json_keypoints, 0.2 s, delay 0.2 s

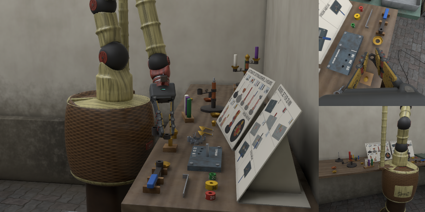R 378 -213 104, 34 -49 -80, -82 -57 0, 23. Camera 945 -1457 499, -42 88 -22, 90 43 -1
{"arm": {"points": [337.1, -154.0, 199.9, 395.9, -201.1, 104.1, 360.3, -225.6, 104.1]}}

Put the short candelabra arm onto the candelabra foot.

{"arm": {"points": [315.9, -153.7, 219.0, 378.4, -189.1, 122.4, 366.3, -204.9, 122.4]}}
